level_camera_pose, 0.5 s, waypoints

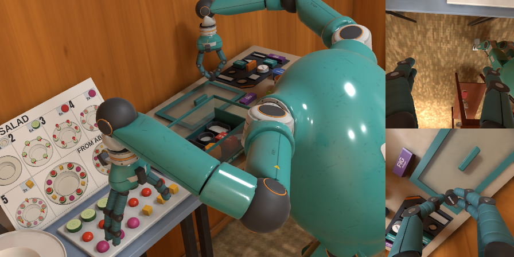R -31 870 1676, 0 99 -12, -100 0 1, 16, tips 0 -16 145, 12 16 146, -12 19 146. L -191 706 777, 1 100 0, 67 0 74, 126, tips 0 75 145, 12 -74 147, -12 -74 147. Base. Camera 960, -6 55 83, 99 12 0
R492717669500599488400500501016t500500500i500500500m500500500 L452677444501600500567500574126t500500500i500500500m500500500 B500500500

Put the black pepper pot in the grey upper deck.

R506721695500599488400500501002t500513495i500488496m500489496 L452677444500600500567500574126
